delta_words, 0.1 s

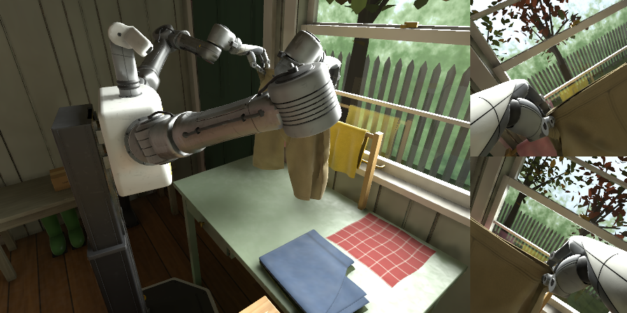R 289 243 948, 20 92 35, 72 -38 58, 0, tips 19 53 131, 28 63 137, 6 58 135, -11 52 131. L 112 244 1219, 38 93 -1, -84 34 -42, 0, tips 20 -55 129, 23 -68 137, 5 -60 134, -11 -57 132. Base. Camera 1598, -1 46 89, 100 2 0

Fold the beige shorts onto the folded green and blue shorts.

R right 3 near 3 cw 1t503529482i491471486m499488494r500500500 L left 1 away 4 ccw 1t502476485i499529488m500509496r500500500 B500500500
